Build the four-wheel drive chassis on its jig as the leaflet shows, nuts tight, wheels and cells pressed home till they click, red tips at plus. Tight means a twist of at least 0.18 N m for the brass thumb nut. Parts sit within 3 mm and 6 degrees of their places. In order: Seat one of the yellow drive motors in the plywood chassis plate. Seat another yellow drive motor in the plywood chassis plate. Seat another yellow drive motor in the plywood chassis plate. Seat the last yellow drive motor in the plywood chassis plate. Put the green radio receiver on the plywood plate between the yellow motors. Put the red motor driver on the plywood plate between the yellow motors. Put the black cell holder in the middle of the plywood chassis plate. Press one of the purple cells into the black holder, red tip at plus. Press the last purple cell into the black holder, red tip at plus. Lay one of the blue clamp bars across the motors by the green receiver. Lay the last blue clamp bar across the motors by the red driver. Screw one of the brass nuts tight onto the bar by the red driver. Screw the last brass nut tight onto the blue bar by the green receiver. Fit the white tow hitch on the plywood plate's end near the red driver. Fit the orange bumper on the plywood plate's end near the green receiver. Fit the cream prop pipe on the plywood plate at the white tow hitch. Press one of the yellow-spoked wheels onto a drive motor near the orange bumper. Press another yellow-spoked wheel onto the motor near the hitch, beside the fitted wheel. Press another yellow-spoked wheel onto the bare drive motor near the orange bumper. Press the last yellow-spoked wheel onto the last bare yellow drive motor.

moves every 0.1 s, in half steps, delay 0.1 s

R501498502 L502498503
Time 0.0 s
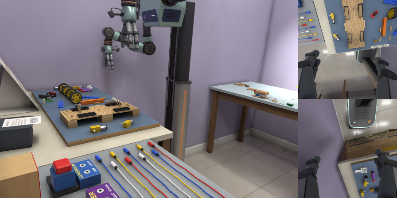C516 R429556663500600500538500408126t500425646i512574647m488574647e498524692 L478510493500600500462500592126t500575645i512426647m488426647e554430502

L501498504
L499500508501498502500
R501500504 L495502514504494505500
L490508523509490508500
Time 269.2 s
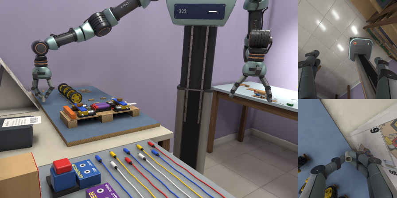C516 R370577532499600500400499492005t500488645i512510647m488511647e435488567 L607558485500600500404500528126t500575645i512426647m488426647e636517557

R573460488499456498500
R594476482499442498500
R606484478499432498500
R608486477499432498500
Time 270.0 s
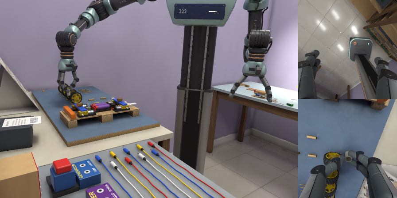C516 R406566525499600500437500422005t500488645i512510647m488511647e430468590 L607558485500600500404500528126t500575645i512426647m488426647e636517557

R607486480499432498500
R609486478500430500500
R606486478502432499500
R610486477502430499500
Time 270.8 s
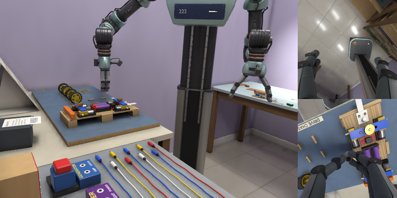C516 R451561516500600500534500406005t500488645i512510647m488511647e447493594 L607557485500600500404500528126t500575645i512426647m488426647e636517557

R598498481500438500500
R587510482502444499500
R557526490502464499500
R523536498500486500500
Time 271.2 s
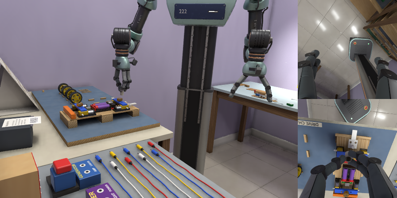C516 R471561512500600500571500430005t500488645i512510647m488511647e476515590 L607557485500600500404500528126t500575645i512426647m488426647e636517557

R504530502
hold
hold
hold
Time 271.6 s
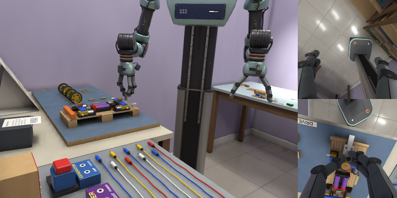C516 R474566511500600500575500434005t500488645i512510647m488511647e485518589 L607558485500600500404500528126t500575645i512426647m488426647e636517557

hold
hold
R500500500
R497500500
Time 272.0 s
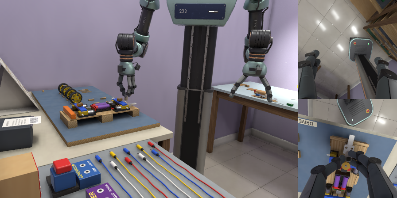C516 R474566511500600500575500434005t500488645i512510647m488511647e485518589 L607558485500600500404500528126t500575645i512426647m488426647e636517557

hold
hold
hold
R500504500497500500500
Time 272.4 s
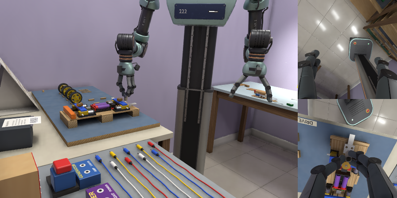C516 R474566511500600500575500434005t500488645i512510647m488511647e484518589 L607558485500600500404500528126t500575645i512426647m488426647e636517557

R499510498
R500514500497502500500
R502516499
R501516502
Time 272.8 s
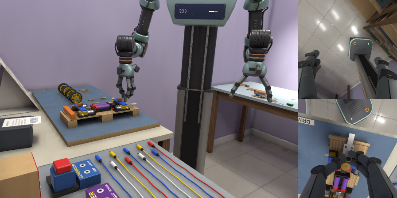C516 R474568511501600498575498434005t500488645i512510647m488511647e484517590 L607558485500600500404500528126t500575645i512426647m488426647e636517557

R500516500
hold
R501502502
hold
